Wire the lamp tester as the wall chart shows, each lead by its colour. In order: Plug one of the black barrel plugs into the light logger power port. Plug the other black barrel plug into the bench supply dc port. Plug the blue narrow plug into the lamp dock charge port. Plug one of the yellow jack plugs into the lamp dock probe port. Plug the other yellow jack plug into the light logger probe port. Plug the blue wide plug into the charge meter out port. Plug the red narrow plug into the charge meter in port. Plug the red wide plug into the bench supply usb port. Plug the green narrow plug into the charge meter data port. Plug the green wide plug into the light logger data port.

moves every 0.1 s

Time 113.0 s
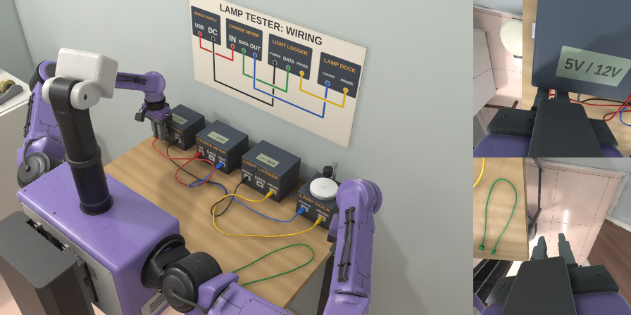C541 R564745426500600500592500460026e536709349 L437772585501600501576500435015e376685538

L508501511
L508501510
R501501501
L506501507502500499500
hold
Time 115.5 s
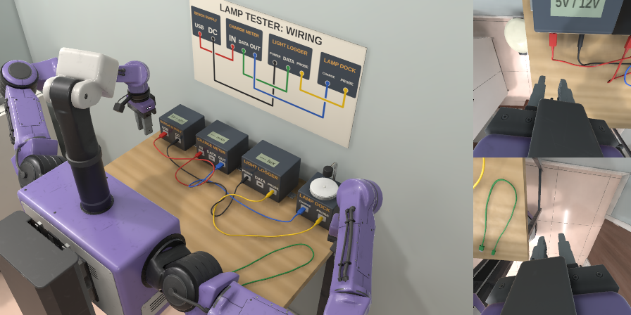C541 R564745426500600500592500460026e536708349 L426754572501600501562500422027e354681531

R500500500 L474487467498512501500e462520485
L484492480499507502500e478516492
L493497490
hold
hold
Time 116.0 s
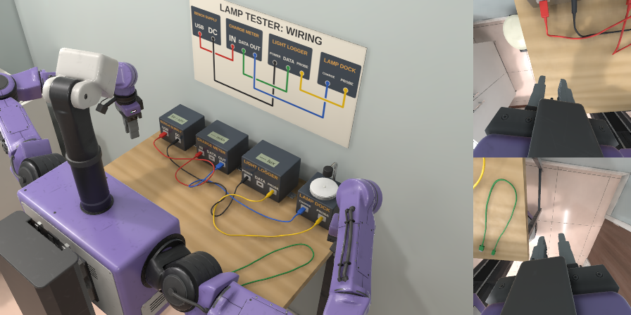C541 R564745426500600500592500460026e536709349 L419751564500600501553501415027e343687527

hold
B500500499
B497500489
B493500471
R500500497 L501499499 B490500457
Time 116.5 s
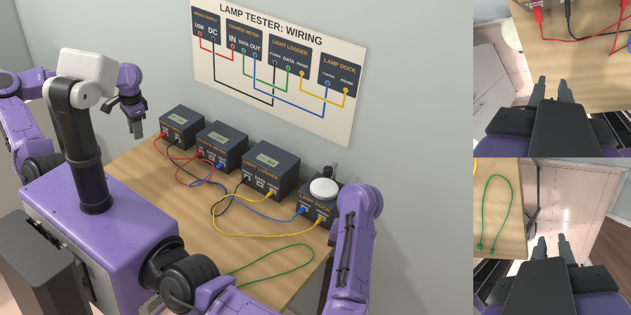C541 R563745419500600499590500456026e533709343 L424751563500600500549500413027e347687529

B490500455
B491500463
B495500479
hold
R500500504 L499502503
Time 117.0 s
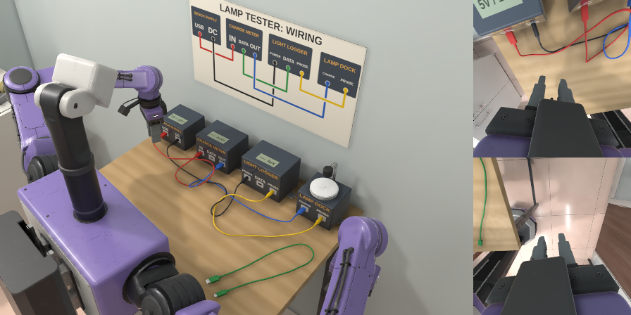C541 R560745400500600500585500447026e521709328 L437751558500600500540501408027e358686533

hold
L500499499
hold
hold
hold
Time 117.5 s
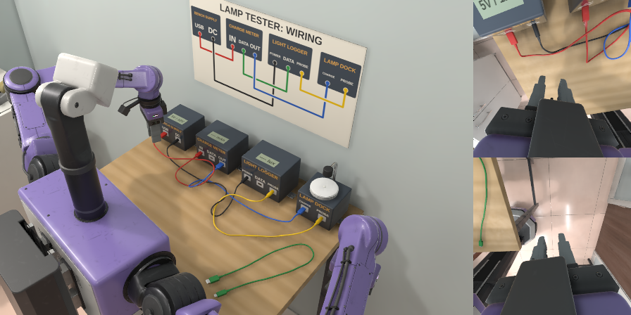C541 R560745400500600500585500447026e521709328 L437751558500600500540501408027e358687534

hold
hold
hold
L506501485500507500500
L513503471500514500500
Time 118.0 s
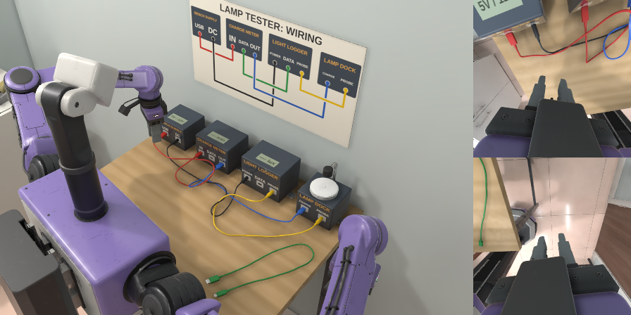C541 R560745400500600500584500446026e521709328 L438751557500600500538500407027e358686534

L519505456500523500500
L523505449500528500500
L524506445500533500500e519492505
L524506444499536499500e523491505
L524507444499540499500e527490505
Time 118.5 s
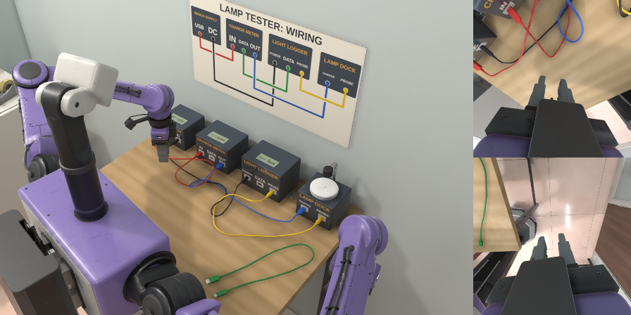C541 R560745400500600500584500446026e521709328 L447754534499600501493501400027e366682535

L524506444499542499500e532487504
L525506444499543499500e537489504
L525506444499544499500e541490503
L525507444499546499500e545492502
L525507444499547500500e549495501
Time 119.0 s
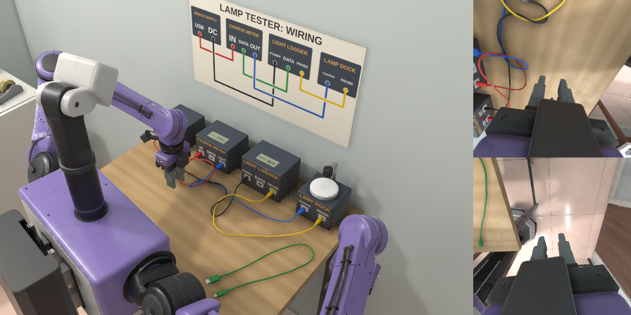C541 R560745400500600499584500446026e521709328 L458757508500600501431501427027e383676536

L525506444499548500500e552498499
L525506444499548499500e553501496
L525506444499548499500e554503493
L525506444499547499500e555507490
L525506444499546500500e556510486
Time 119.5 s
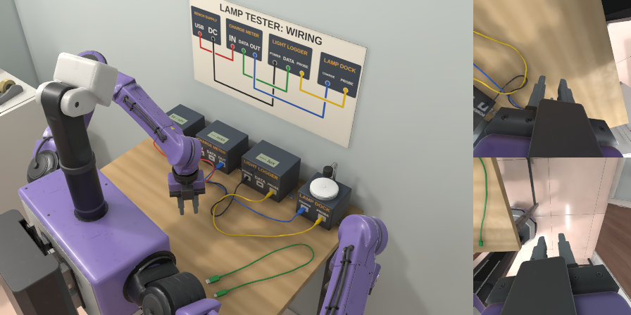C541 R560745400500600499584500446026e521709328 L469760482500600501400500495027e409676532

L526506444498546500500e555513483
L526507443498544499500e554515479
L525507443499543499500e552517476
L525506444499541499500e550519471
L525506444499539499500e547520468
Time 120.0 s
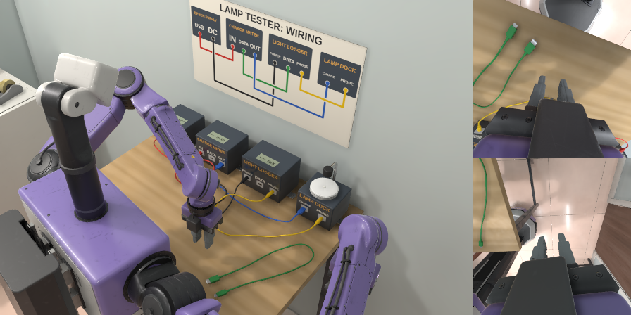C541 R560745400500600499584500446026e521709328 L479763456500600501420499560027e434682521

L525506445499535499500e543520465
L524506446499531499500e539520462
L521505453499525499500e532518464
L517504462499519499500e524515470
L511502477499511499500
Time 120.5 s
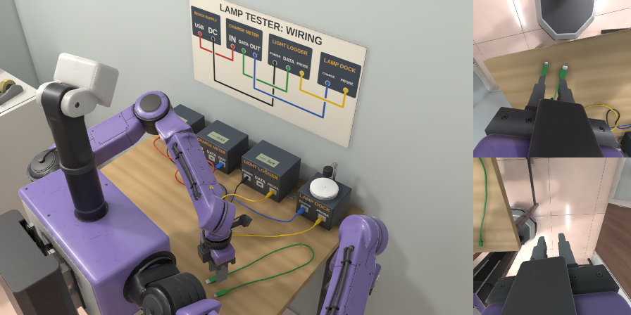C541 R560745400500600500584500446026e521709328 L489766433500600500456499590027e450690505

hold
hold
L500500500500500500500
hold
hold
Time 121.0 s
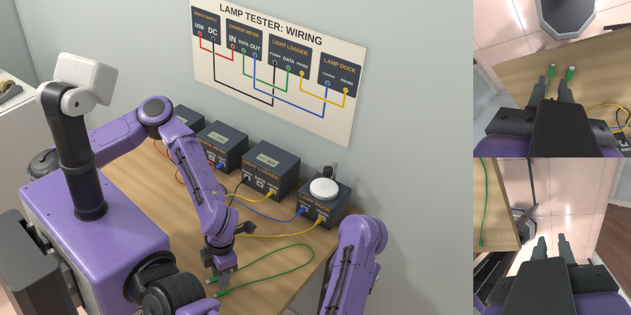C541 R560745400500600500584500446026e521709328 L490766430500600500460500592027e451691502

L502511501500501500500
L503522502
L504530502500501500500
L503531501500501499500
L502526500e504517499
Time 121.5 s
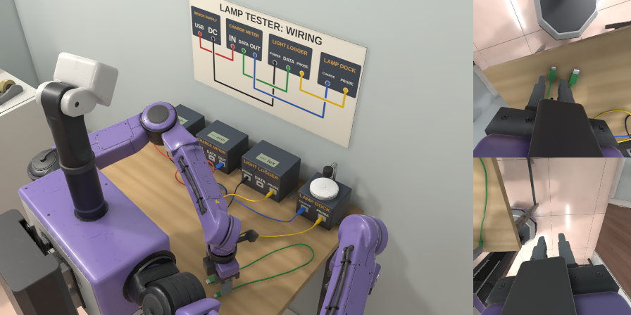C541 R560745400500600500584500446026e521709328 L491775431500600500461500592027e453696501

L501520500
L500511501
hold
hold
L500500500
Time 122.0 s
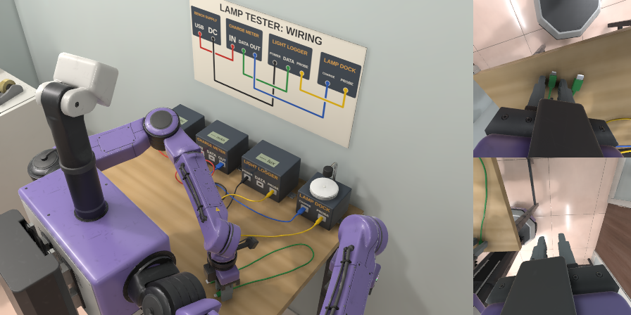C541 R560745400500600500584500446026e521709328 L491781431500600500461500592027e454700501

L500500500500500500473
hold
hold
hold
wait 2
L500486500500498500500
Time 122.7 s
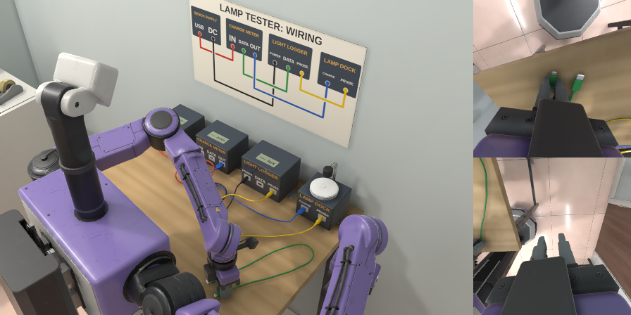C541 R560745400500600500584500446026e521709328 L491780431500600500461500592012e454700501

L500472501500493500500
L498459510500482500500e489471508
L495456521500470501500e482465515
L491466538500460501500e473465525
L489480552500453501500e467470531
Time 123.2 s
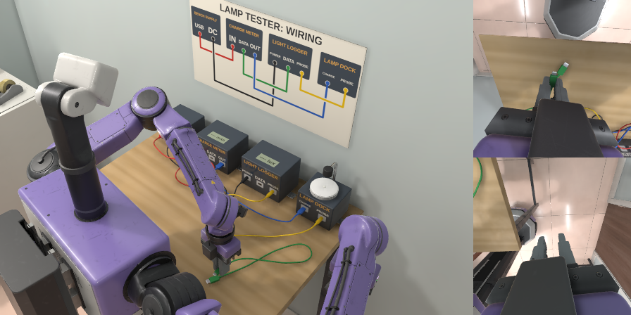C541 R560745400500600500584500446026e521709328 L490764440501600500428501569012e448687507

L487493559500449501500e463475532
L488498560500447501500e462477529
L488500557500447501500e463479524
L488500555500447501500e464481520
L488500553500447501500e465482516
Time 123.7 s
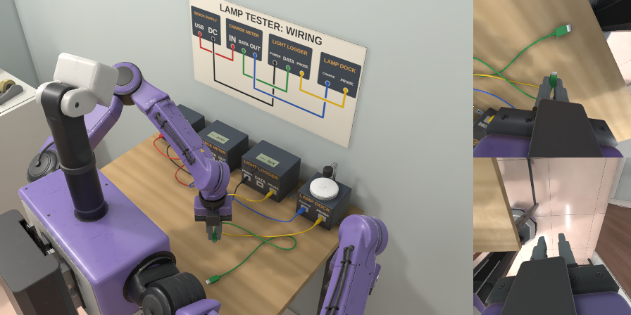C541 R560745400500600500584500446026e521709328 L485763466500600499400500493012e431677520

L489500552500447500500e467483513
L490500551500448500500e468485510
L490500551500448500500e470486508
L489500551500448501500e471488506
L489500551500448501500e473488504
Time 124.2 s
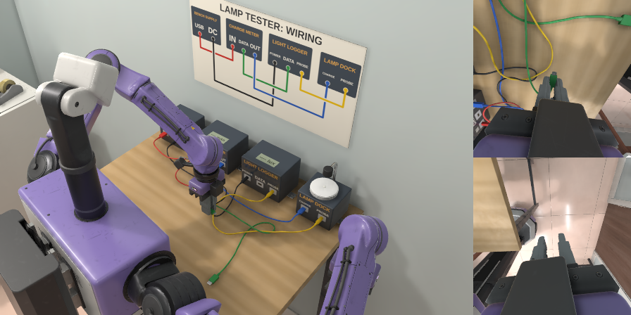C541 R560745400500600500584500446026e521709328 L481763490501600499439500420012e416670526

L489500551501448500500e475489502
L489500552501448500500e477490501
L489500554501448500500e480491500
L489500556500448500500e482492499
L488500560500448500500e484494499
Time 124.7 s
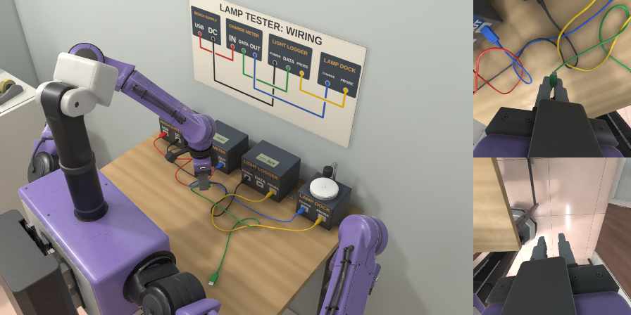C541 R560745400500600500584500446026e521709328 L477763515502600500519500402012e405666527

L487500562500449500500e487496500
L487501563501453501500e491499501
L489504562501459501500e496503503
L496514552501472500500
L503522540501485500500
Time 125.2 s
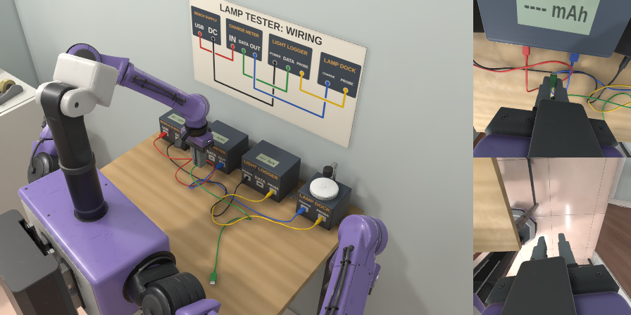C541 R560745400500600500584500446026e521709328 L473766543502600501574499433012e402666528

L509523527
L511516518501499500500
L508508509
hold
hold
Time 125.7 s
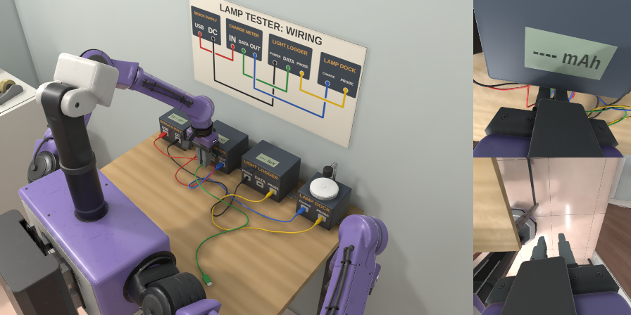C541 R560745400500600500584500446026e521709328 L477772549501600502576500435012e407672530

hold
hold
hold
L502500501499500500500
L504500503
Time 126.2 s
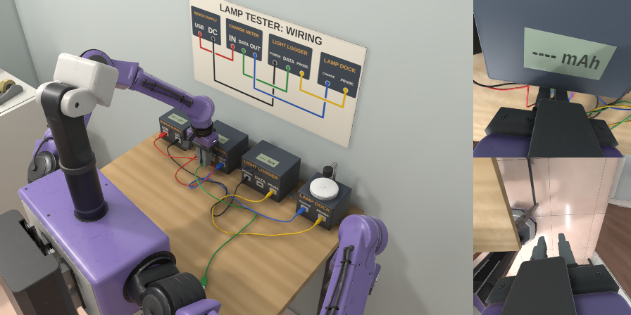C541 R560745400500600500584500446026e521709328 L477772549501600502576500435012e407672530

L506501505
L506501506
L506500507
L506500508
L508500509
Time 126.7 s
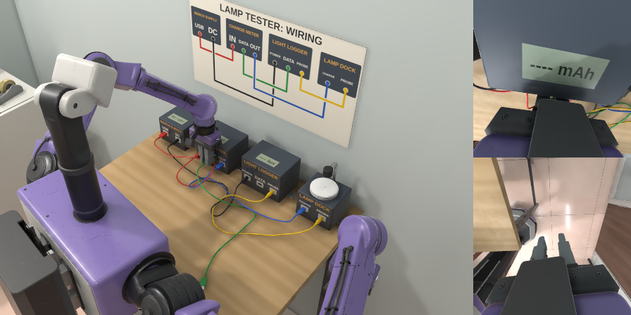C541 R560745400500600500584500447026e521709328 L479772551500600500576500435012e409674531

L509500511
hold
hold
hold
L503500503
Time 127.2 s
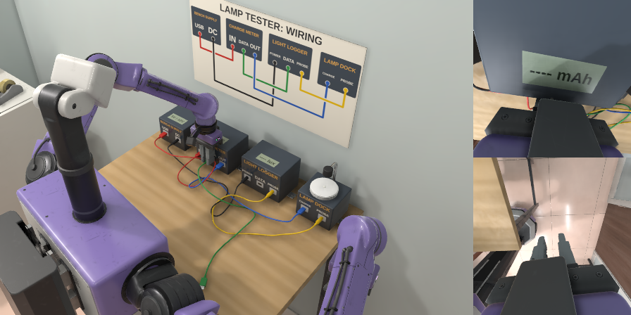C541 R560745400500600500584500447026e521709328 L479772551500600499576500435012e411675531

L499500499
L499500498
hold
hold
hold
L500500498500500500512
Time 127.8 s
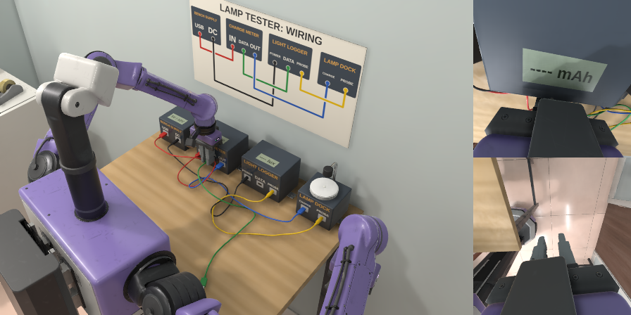C541 R560745400500600500584500446026e521709328 L479772551501600501576500435012e409673531

hold
hold
hold
L498492498e494498501
L496477494
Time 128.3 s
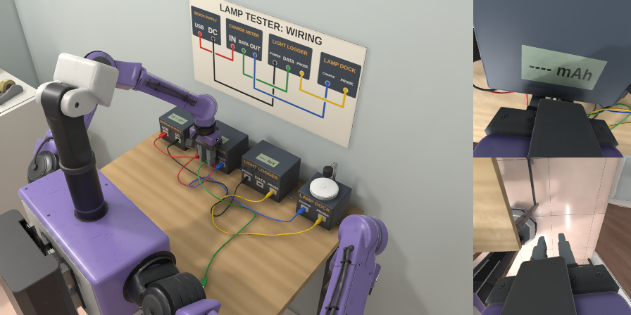C541 R560745400500600500584500446026e521709328 L479771551501600501576500435024e409673531

L495468482500506500500
L496470465500516500500
L498481450499526500507
L500493442499533501500e493492496
L501501439499539501500e498498499
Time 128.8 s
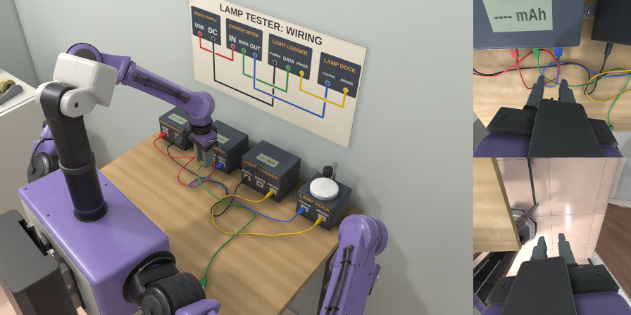C541 R560745400500600500584500446026e521709328 L477760534502600501555500417031e403666527

L501504438500543501500e503500500
L501504438500546500500e506501499
L501503438499547500500e510503500
L501503438499549500500e514505500
L501503440499549500500e518506499
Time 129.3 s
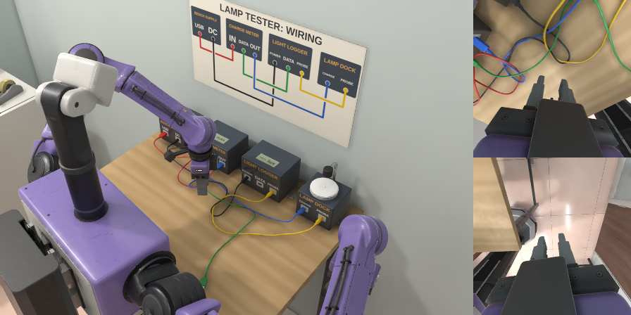C541 R560745400500600500584500446026e521709328 L477762506501600500485500401031e406666527

L501504441500549500500e522507497
L501504441500549500500e525508496
L501503439499549500500e529509494
L502503438499549500500e532509491
L502503439499548500500e535510487
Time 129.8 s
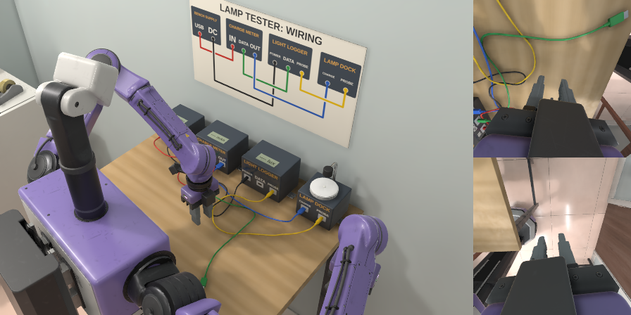C541 R560745400500600500584500446026e521709328 L477764478500600500419500441031e418669524

L502504439500546500500e537511484
L501504439500542500500e538511480
L501504439500538500500e539512476
L501503444499532500500
L502502452499526500500
